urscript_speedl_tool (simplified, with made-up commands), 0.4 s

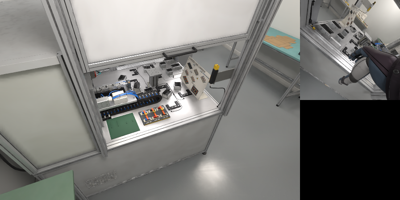R -89 1015 2252, 3 100 -5, 40 -6 -92, 65, tips 13 0 104, 18 76 106, 4 79 106, -10 77 102, -23 80 90. Base. Camera 1252, 0 69 72, 100 0 0

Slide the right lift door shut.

speedl(in_tool([-0.022, 0.039, -0.212, -0.41, 0.00, 0.01]), a=5)
rq_move(89)
set_thumb([0.000, 0.020, -0.001])
set_index([0.000, -0.004, 0.000])
set_middle([0.000, -0.005, -0.001])
set_ring([0.000, 0.000, 0.000])
set_little([0.000, -0.005, 0.002])
set_base([0.000, 0.000, 0.000])
